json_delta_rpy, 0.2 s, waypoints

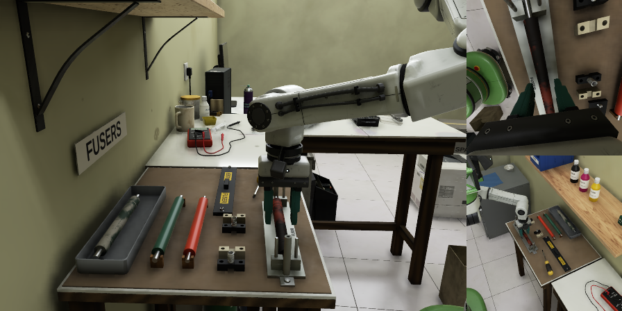R 652 160 41, 0 0 -100, 100 3 0, 40. Base. Camera 698 876 398, 7 -95 -31, -100 -7 0

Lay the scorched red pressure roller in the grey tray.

{"arm": {"position": {"x": -0.5, "y": -0.7, "z": -13.3}, "grip": 0.00}, "base": {"forward": 0.1, "left": 0.0, "turn_left": 0.0}}
